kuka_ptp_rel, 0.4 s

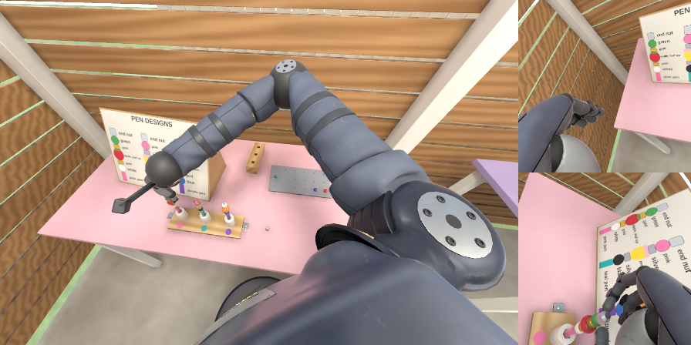R joints 96 17 -109 109 51 -65 85, 498 37 157, 0 -1 -100, 94 35 0, 9, tips 17 29 107, 20 63 108, 7 44 64, -10 42 57, -22 41 52. L joints 103 76 -61 116 88 -98 38, 445 353 442, 0 0 -100, -100 0 0, 96, tips 15 12 123, 21 -106 124, 4 -106 125, -13 -107 122, -28 -104 102. Torso joints 721. Base. Head -34 52. Camera 112 -42 626, 51 -35 -79, -56 -83 0

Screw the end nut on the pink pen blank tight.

R: PTP_REL {A1 4.17, A2 3.56, A3 -5.90, A4 -5.59, A5 21.68, A6 26.50, A7 -45.94}
R: GRIP(8.5)
R: SET_index({index_x -1.2, index_y -0.1, index_z -0.2})
R: SET_middle({middle_x -1.0, middle_y 0.0, middle_z 6.8})
R: SET_ring({ring_x 0.1, ring_y -1.2, ring_z 5.4})
R: SET_little({little_x 0.8, little_y -2.1, little_z 5.1})
L: PTP_REL {A1 -0.07, A2 0.03, A3 -0.02, A4 0.15, A5 -0.04, A6 0.07, A7 0.10}
SET_torso({t1 0.8})
